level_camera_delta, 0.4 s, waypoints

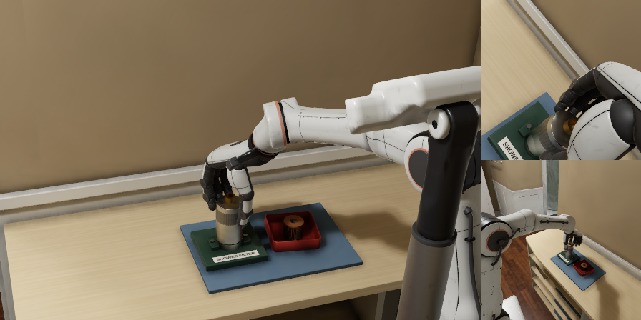R 3 974 1406, 1 100 -1, -65 2 76, 65, tips 21 23 177, 30 110 178, 6 109 178, -18 110 172, -40 113 155. Base. Camera 1095, 1 52 86, 100 -3 0

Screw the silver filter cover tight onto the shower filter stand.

R502500501499445501499t500499500i500500500m500500500r500500500l500500500 B500500500
